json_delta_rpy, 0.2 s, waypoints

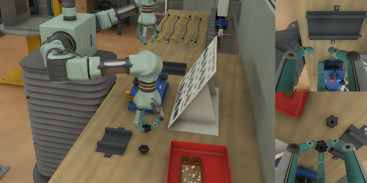R 507 -470 69, 0 0 -100, -100 -4 0, 29, tips 0 -21 146, 20 12 146, -21 12 146. L 369 163 175, 0 0 -100, 86 51 0, 43, tips 0 29 147, 26 -15 146, -25 -15 146. Base. Camera 687 -1395 692, -20 87 -46, 97 23 1

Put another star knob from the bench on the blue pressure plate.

{"right": {"position": {"x": -17.5, "y": 62.0, "z": 81.0}, "rotation": {"roll": -0.2, "pitch": 0.2, "yaw": 35.1}, "grip": 0.11, "thumb": {"thumb_x": 0.0, "thumb_y": 9.0, "thumb_z": -4.0}, "index": {"index_x": -11.0, "index_y": -7.0, "index_z": -5.1}, "middle": {"middle_x": 10.1, "middle_y": -6.0, "middle_z": -4.9}}, "left": {"position": {"x": -0.1, "y": 0.3, "z": 0.0}, "rotation": {"roll": -0.1, "pitch": -0.1, "yaw": 0.5}, "grip": 0.31, "thumb": {"thumb_x": 0.0, "thumb_y": 0.7, "thumb_z": 0.0}, "index": {"index_x": -0.1, "index_y": -0.3, "index_z": -0.1}, "middle": {"middle_x": -0.3, "middle_y": -0.3, "middle_z": 0.0}}, "base": {"forward": 0.0, "left": 0.1, "turn_left": 0.0}}
